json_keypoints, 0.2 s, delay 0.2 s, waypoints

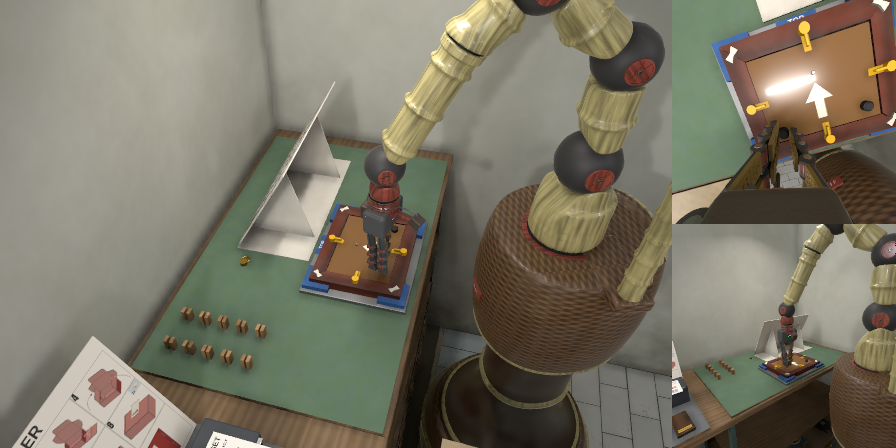R 438 -11 86, 0 0 -100, -58 -82 0, 15. Base. Camera 576 845 1035, -3 -72 -69, -100 7 -3
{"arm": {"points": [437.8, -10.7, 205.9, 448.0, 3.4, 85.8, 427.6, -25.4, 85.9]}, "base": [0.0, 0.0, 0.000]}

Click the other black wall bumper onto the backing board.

{"arm": {"points": [435.3, -8.5, 193.9, 441.8, -0.5, 73.9, 430.1, -17.2, 73.9]}, "base": [0.0, -0.1, 0.000]}
